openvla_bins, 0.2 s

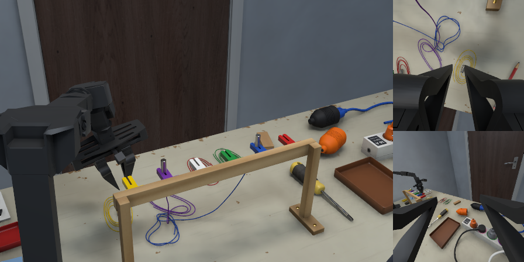R 628 -161 1074, -91 -13 38, 40 -39 83, 66. L -149 99 1032, 18 81 56, -86 41 -31, 18. Camera 739, 1 -85 -53

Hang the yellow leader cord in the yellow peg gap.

128 128 128 128 128 128 255 123 134 136 149 126 146 70
